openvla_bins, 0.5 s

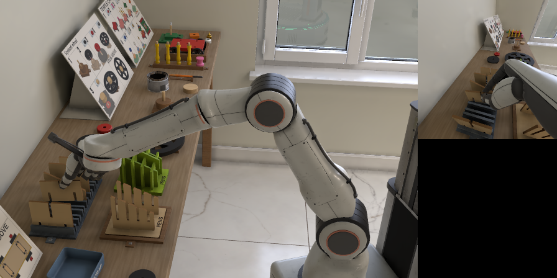R -391 114 1541, -57 65 51, 14 -53 83, 0, tips 21 56 176, 23 76 178, 9 62 93, -14 58 83, -30 58 75. Base. Camera 1023, 1 -86 -52

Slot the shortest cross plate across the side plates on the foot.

164 93 104 130 77 77 0 128 128 128 128 128 128 128 128 126 128 130 126 128 128 127 128 128 128
